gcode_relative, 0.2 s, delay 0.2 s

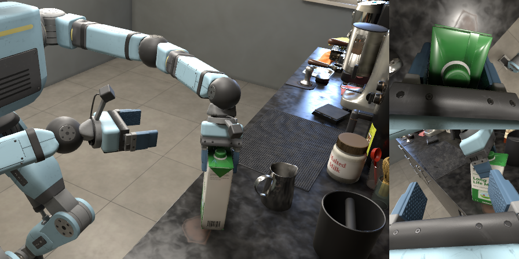R 673 -53 1151, 57 82 -8, 82 -57 0, 94. L 839 24 1066, 20 -37 -91, -88 -47 0, 59. Camera 1108 -695 1595, -37 78 -49, 88 47 8

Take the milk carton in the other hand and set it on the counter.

T1 G91 G1 X2.8 Y4.2 Z-0.3
T2 G91 G1 X-0.1 Y0.4 Z21.3 A-0.2 B-0.1 C-1.6 S54.2
